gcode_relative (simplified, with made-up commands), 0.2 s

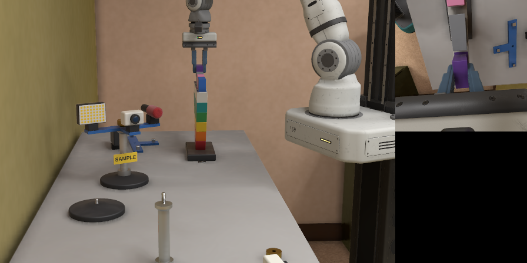R 287 -430 271, 0 0 -100, 92 -38 0, 21. Base. Camera 1187 1431 533, -42 -88 -22, -90 43 0

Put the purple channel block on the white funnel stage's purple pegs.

G91 G1 X0.9 Y-0.3 Z-5.6 A0.0 B0.0 C0.0 S0.0
